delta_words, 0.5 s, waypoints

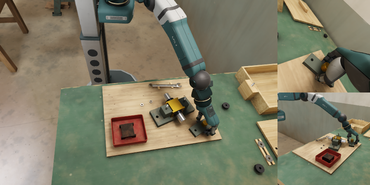R 333 697 319, -1 100 0, 53 0 -84, 38, tips 15 20 124, 21 73 125, 4 73 125. Base. Camera 725, 5 82 57, 100 -7 0

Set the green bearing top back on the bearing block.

R up 44 close 15t502526493i499483496m500489497 B500500500
